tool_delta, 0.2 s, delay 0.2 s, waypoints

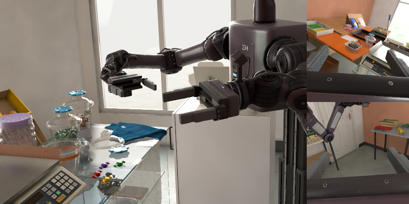R -72 347 1435, 48 7 -87, -88 2 -48, 110. L 33 263 915, -97 7 -25, -26 -13 96, 110. Base. Camera 638, -2 26 96, 100 6 0

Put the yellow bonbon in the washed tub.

R499501499500500500500 L500501501500500500500 B496506537
